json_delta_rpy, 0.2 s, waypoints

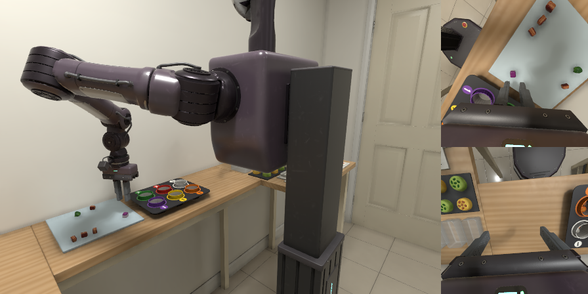R 445 -300 142, 0 1 -100, 3 100 1, 110. L 479 221 80, 0 0 -100, 87 50 0, 21. Base. Camera -316 565 442, 66 -71 -23, -74 -68 -2

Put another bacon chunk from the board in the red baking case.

{"right": {"position": {"x": 0.1, "y": 0.9, "z": 0.0}}, "left": {"position": {"x": -14.2, "y": 63.2, "z": -1.1}, "rotation": {"roll": 0.3, "pitch": 0.1, "yaw": -20.3}}, "base": {"forward": 0.0, "left": -0.1, "turn_left": 0.0}}
